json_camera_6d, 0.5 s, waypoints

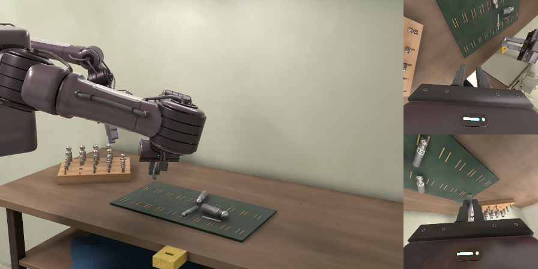R -139 104 1392, -23 62 75, -96 -2 -27, 10. L -282 10 1520, 26 93 -28, 42 -37 -83, 25. Base. Camera 586, 2 -97 -25
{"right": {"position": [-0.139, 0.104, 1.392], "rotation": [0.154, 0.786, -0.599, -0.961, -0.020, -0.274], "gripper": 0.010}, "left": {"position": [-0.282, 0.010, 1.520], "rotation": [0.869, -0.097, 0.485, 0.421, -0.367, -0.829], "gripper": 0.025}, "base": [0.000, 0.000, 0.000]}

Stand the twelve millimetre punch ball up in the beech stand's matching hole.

{"right": {"position": [-0.211, 0.076, 1.427], "rotation": [0.309, 0.857, -0.412, -0.887, 0.104, -0.450], "gripper": 0.000}, "left": {"position": [-0.235, 0.023, 1.465], "rotation": [0.887, -0.102, 0.451, 0.341, -0.514, -0.787], "gripper": 0.025}, "base": [0.000, 0.000, 0.000]}
